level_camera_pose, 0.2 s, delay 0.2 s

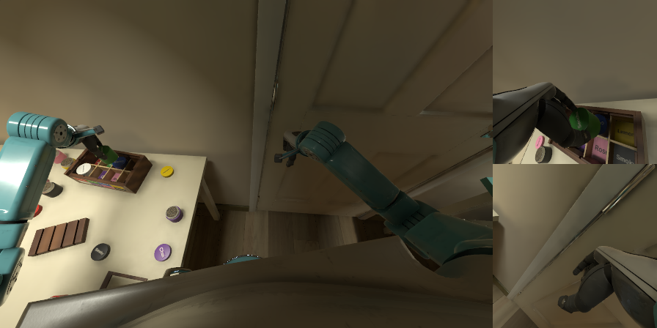R 137 477 341, 0 100 1, -6 -1 100, 33, tips 16 14 124, 15 79 125, 6 44 74. L -493 475 360, 1 100 -1, 58 -1 -81, 28, tips 15 -17 124, 15 -75 126, 6 -44 63. Base. Head -9 57. Camera 620, 0 84 54, 100 0 0
R534619335500600501494499600033t500500500i500500500m500500500 L377619340501600499558499419028t500500500i500500500m500500500 B500500500 E500500

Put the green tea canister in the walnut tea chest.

L363622346501600500572500431013t501486498i501513498
